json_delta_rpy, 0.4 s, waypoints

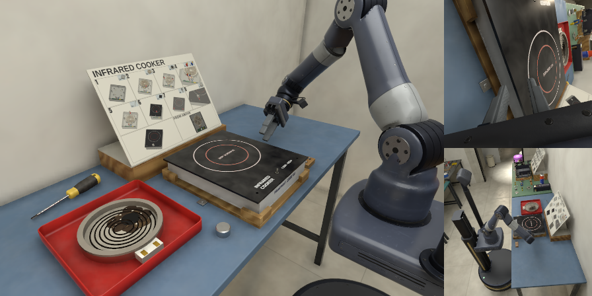R 471 -36 86, 0 80 -60, 0 60 80, 32. Base. Camera 41 719 466, 57 -69 -45, -77 -63 0

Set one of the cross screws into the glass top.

{"arm": {"position": {"x": -15.9, "y": -18.4, "z": 22.8}, "rotation": {"roll": -6.3, "pitch": -0.3, "yaw": 0.1}, "grip": 0.25}, "base": {"forward": 0.0, "left": 0.4, "turn_left": 0.0}}
